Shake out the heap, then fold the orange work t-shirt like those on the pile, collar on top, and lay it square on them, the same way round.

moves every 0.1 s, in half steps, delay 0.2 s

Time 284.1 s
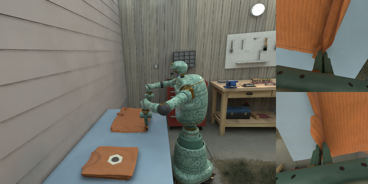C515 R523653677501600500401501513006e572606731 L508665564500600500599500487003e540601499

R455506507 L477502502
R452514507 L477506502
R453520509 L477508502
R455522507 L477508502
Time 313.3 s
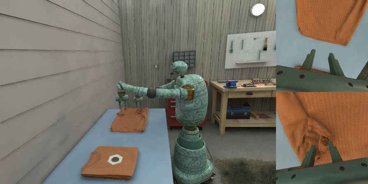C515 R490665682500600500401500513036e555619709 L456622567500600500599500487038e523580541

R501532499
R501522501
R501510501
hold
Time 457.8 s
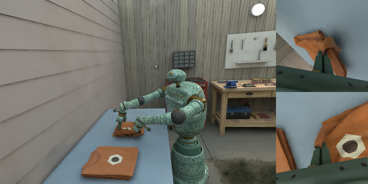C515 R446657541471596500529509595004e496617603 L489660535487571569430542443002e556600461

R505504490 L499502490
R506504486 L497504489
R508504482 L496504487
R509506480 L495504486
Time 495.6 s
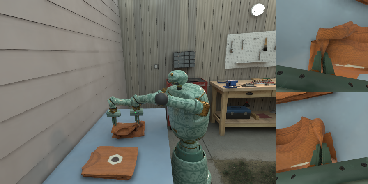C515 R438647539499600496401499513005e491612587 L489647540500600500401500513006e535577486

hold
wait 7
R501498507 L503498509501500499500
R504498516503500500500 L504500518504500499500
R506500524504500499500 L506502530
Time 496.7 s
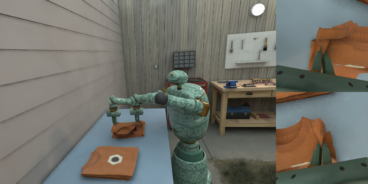C515 R438646540499600496401499513005e491612588 L489646541500600500401500512006e535576487

R508504531506500497500 L507502537506500500500
R509506536507500499500 L509504544508500500500
R509510538507500499495e492504541 L509508547510502499500
R507512537507500499500e492498541 L507512545509502497500
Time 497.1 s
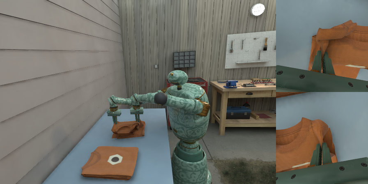C515 R439647545500600500401500513005e490614593 L490647548501600504401500512006e534578491

R506512536507500499500 L507514543507500499500
R506516530507500499500 L509516536507500499500
R506520527506500497500e498504524 L506518530506500500500
R506526524506500497500e498504527 L505526528506500500500
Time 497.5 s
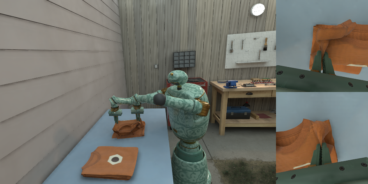C515 R440649553500600505401499513003e488615601 L491650558502599510401501513006e533581495

R506532524506500500500e499512523 L506534527506500500500
R505540520506500500500 L506540524506500500500
R505542520506500500500 L506542521504500499500
R504542516504500499500 L505542517504500499500
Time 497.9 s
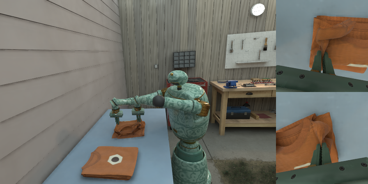C515 R441655558501600509401500513003e488616605 L492655563502599514401500513006e532585498

R503540511504500499500 L501540513
R501532507 L501532507503500500500
R501520504503500500500 L504522504
R503508503 L503510503
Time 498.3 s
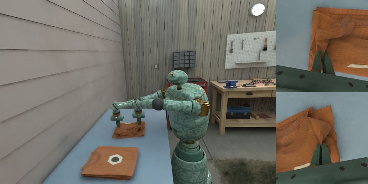C515 R442664561502599513401500513003e489622607 L492665567503599516401501513006e531591500

hold
R500500500
hold
hold
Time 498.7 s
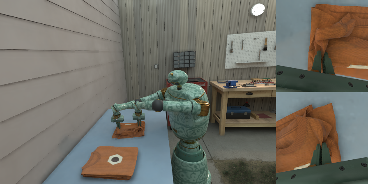C515 R442667562502599514401500513003e490623607 L493667568503598517401500513006e530593500

R501498501500500500513 L501500499500500500510
hold
hold
hold
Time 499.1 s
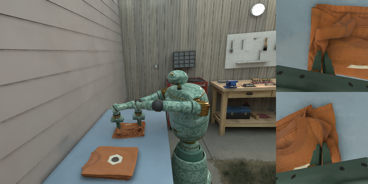C515 R442667562502599514401500513016e490623606 L493668568503598517401500513015e530593500

hold
L501498501
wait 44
R501498499500500500516 L501498499500500500516
hold
hold
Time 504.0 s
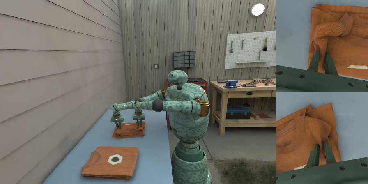C515 R442667562502599514401500513017e490623606 L493668568503598517401501513016e531593500

L501500501
hold
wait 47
R500488500499500501500 L501488499
R500476500499500501504 L501474499499500501504
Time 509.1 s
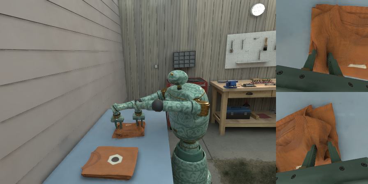C515 R442667562502599514401500513032e490623606 L493668568503598517401501513032e530593500

R500462500499500501500 L501460499
R500452500496500501505 L503452497497500500505
R497446497496500501500 L503446494496500501500
R496446493494500500514 L503446489494500503514
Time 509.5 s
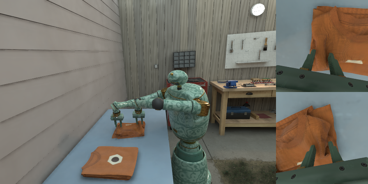C515 R442661561501599513401499513042e489621607 L493661568502599516401500513041e531590500

R492450483492500500500 L506450478490500501500
R485456476490500501511 L509456466484500501512
R481464468489500503500 L512464458484500501500
R481470466490500504506 L514472454487500501505
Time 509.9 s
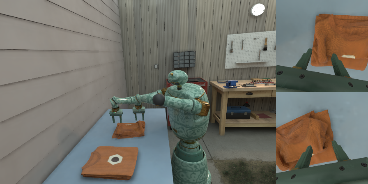C515 R439649558501600506401500513066e488612605 L494649563501600508401500513067e533580499

R484480468494500503500 L512482458490500501500
R488488478496500501500 L509488469493500501500
R495492489 L506494486
hold
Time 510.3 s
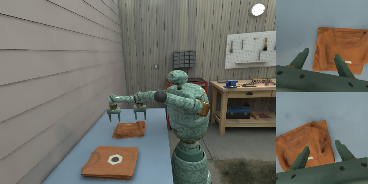C515 R436645552500600501401500513072e488609599 L496645554500600501401500513072e535575495

hold
hold
hold
R499508501499498499497 L501506499500498500497
R497516503499498499495 L506516497500498503492
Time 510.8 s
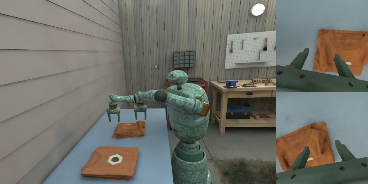C515 R436644551500600500401500513072e488609597 L497645553500600500401500513072e536574494

R494526503497498497500 L509526497501498504500
R493532501496496496496 L510534496500496506494e500500494
R491540503497494494500 L510542496501494507500e503490506
R493546504496494493495 L510546499501494507493e505484514
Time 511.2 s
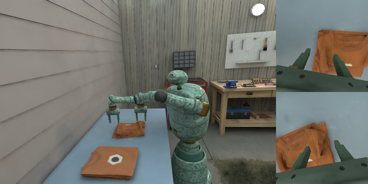C515 R435649552502600499401502511063e489611596 L498649553498600501401498511058e535574492

R494550503496494493500 L507548499501494507500e505486517
R496550501496494493500 L504548499503494509500e505486523
R499550499 L504550499e499500523
R500548500 L501548499500498503497
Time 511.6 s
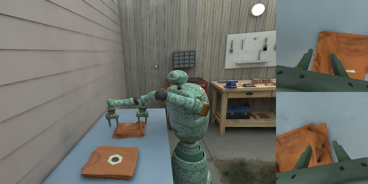C515 R433658552507600496401507507058e490613593 L499658552493600501401493507051e536572495

R500546500500500500500 L500544500
R500538500 L501538501
R501528499 L503530500
R500518500 L501520499
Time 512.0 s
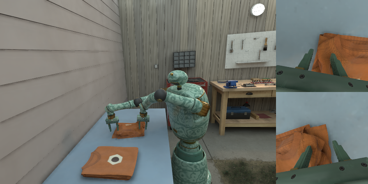C515 R433670552510599495401510505058e491616591 L499669552490600501401490505048e535574499

R500508500 L501508501
L501502501
hold
hold
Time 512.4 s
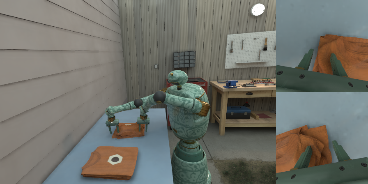C515 R433674552510599495401510505058e491618589 L499674552490600501401490505048e534577500

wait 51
R500502497 L501502499
R500506494 L500506497
R502508493 L500510497499502501500
R502508493 L501508499
